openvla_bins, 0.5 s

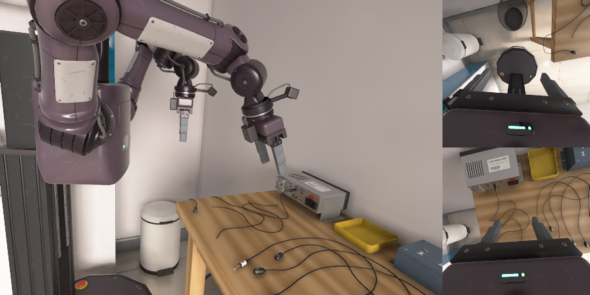R 123 37 606, 31 88 37, 34 26 -90, 67. L -126 -44 831, -9 97 23, 16 24 -96, 110. Base. Camera 322, 9 -97 -23

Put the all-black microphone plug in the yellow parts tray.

156 149 181 140 123 88 55 128 128 128 128 128 128 255 128 128 128
